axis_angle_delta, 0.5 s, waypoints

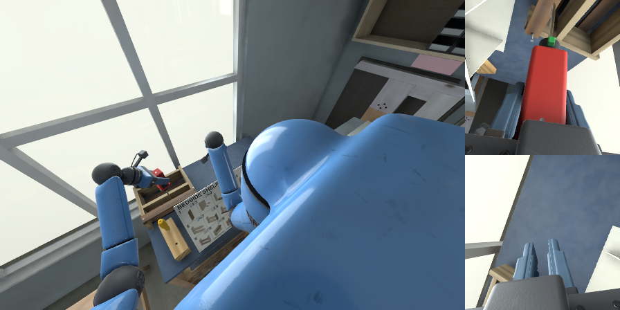R 484 -509 1151, 33 -43 -84, -94 -22 -26, 17. L 565 -214 1177, -4 -61 -79, 100 -5 0, 46. Base. Head -55 47. Camera 77 -66 1761, 39 -56 -73, -82 -57 0

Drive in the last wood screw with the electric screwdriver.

right position: -1.5 -3.1 1.8; rotation: -0.24 -0.48 -0.84 4.6
left position: -4.3 -10.8 0.4; rotation: -0.02 0.00 -1.00 12.2; gripper: 3.6
base: 0.0 0.0 0.0
head: 0.1 0.0
